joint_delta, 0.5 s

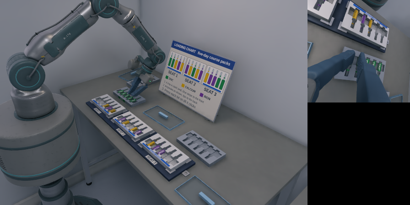R joints 14 52 90 13 70 -18, 507 -63 67, -46 32 -83, 13 95 30, 12. Torso joints 252. Base. Camera -257 -972 718, 61 60 -52, 69 -72 -1

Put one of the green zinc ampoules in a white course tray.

R501510497505493496500 B500500500
